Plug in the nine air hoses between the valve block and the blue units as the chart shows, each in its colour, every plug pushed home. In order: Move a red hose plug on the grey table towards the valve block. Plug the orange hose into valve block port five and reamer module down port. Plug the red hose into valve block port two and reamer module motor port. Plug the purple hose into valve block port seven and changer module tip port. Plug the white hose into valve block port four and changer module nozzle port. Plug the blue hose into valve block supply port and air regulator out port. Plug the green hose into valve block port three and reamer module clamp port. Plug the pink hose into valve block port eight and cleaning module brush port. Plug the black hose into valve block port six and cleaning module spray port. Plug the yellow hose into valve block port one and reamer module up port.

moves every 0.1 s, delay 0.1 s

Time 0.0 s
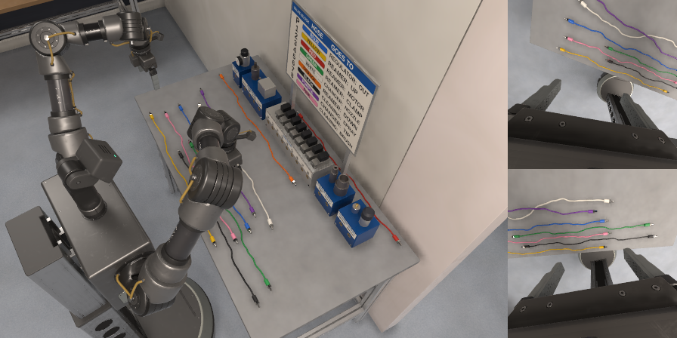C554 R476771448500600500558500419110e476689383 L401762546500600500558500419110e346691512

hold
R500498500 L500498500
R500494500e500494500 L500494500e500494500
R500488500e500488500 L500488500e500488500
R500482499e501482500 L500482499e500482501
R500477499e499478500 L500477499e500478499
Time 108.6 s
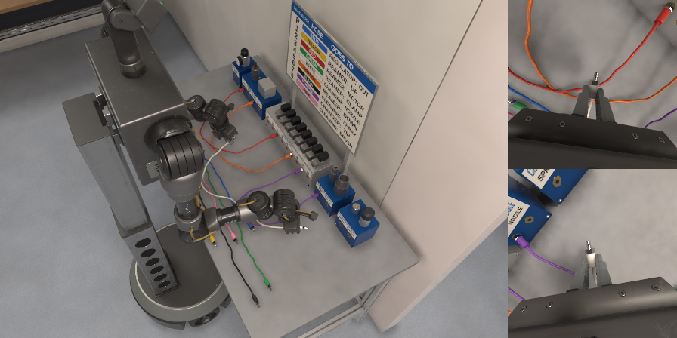C554 R540837434530595509501510400013e450800418 L477837530521597511572492431014e394799535

R512500524497481501500 L551500484502513497500
R514501525496481500500 L553501484502513497500
R516502525496481500500 L555502485501513497500
R518505524497484500500 L553505488501511497500
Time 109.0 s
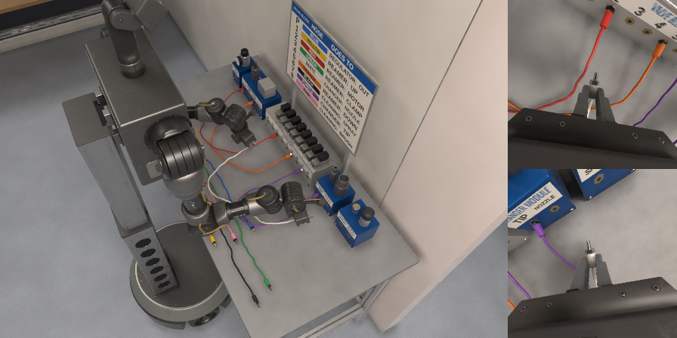C554 R545837442526596512525506403013e456799420 L496837525526596509559492420014e409798537

R519507523498487500500 L548507492501509497500
R520509520498490500500 L540509498500506498500
R518510515499494500500 L531511503500504498500
R516509510499497500500 L521510506e520490510
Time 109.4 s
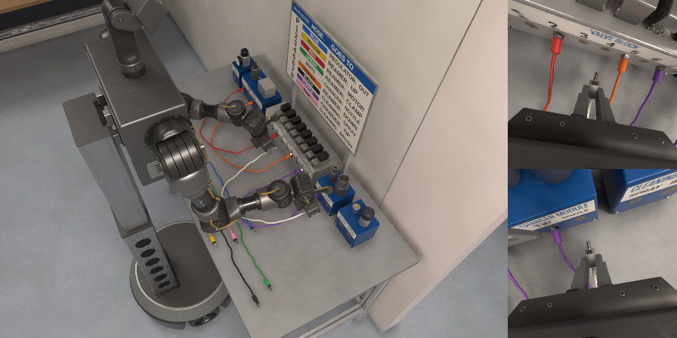C554 R554841452523596513544502410013e467798425 L517841522530595507547491412014e429791540

R512508507 L513508506500501499500
R507504503500499499500 L506505504
hold
R499500501 L500499500
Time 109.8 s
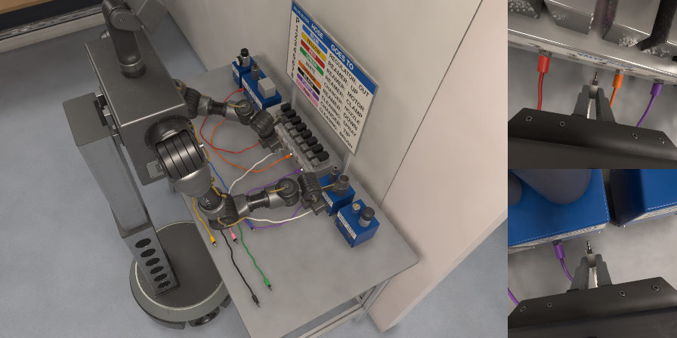C554 R558844455523596513546501411013e470797426 L522844523531595507546491412014e432789543

R499500500
hold
hold
R501500501 L501500501
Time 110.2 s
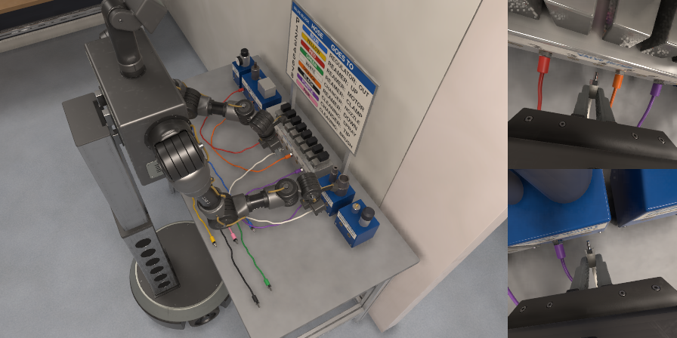C554 R558844455524596514546501411013e470797426 L522844523531595507546491412014e432789542

R503499502 L503500502
R505499503 L505499502
R505500503 L505499503
R505500503 L505500503
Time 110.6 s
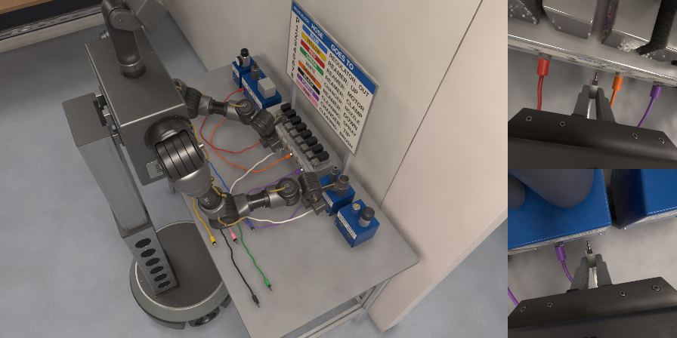C554 R559844456523596514546501411013e472796426 L524843524531595507546491412014e434789543

R506499503 L505500503
R506499503 L506500502
R505500502 L505500503
R506499503 L506499503
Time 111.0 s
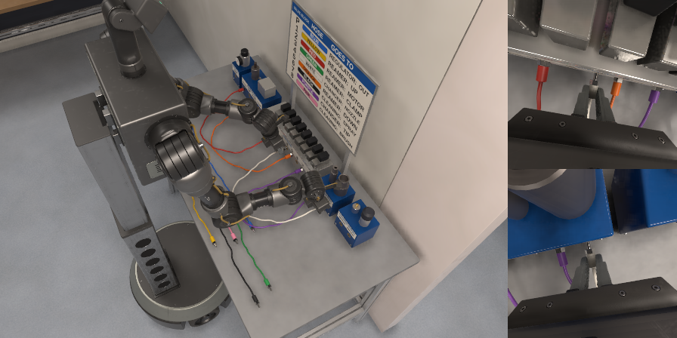C554 R561844456523596513546501411013e474796427 L526844525531595507546491412014e436788543

R506499503 L507499503
R508500504 L508499504
R508500504 L508499504
R508500504 L509499504
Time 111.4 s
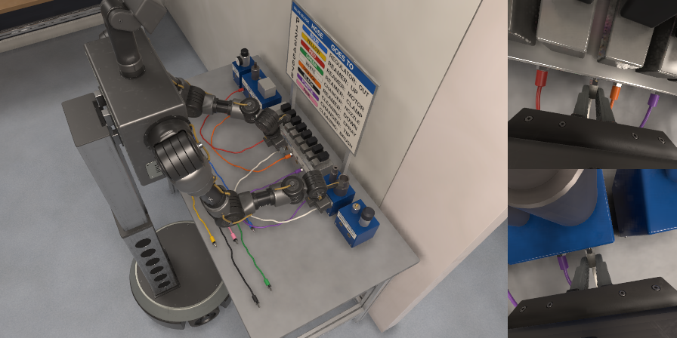C554 R563844457523596513546501411013e476795428 L527844526530595506546491412014e438787542

R510500505 L510499505
R512500506 L512499506
R513500506 L513499506
R512500506 L512499506
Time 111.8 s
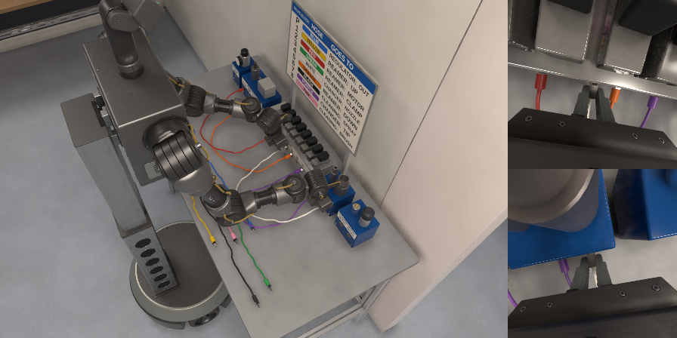C554 R564844458522597513546501411013e478794428 L528844527530595506546492411014e439786542

L513499506
hold
R512500506
hold
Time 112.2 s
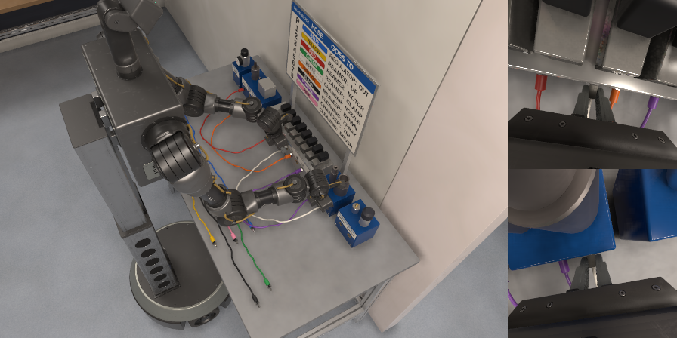C554 R564844458522597513546501411013e479794428 L528844527529595506545492411014e440786542

hold
R509500505 L510499504
R504500502 L504499502
R500500500 L501499500
R497500499 L498499499
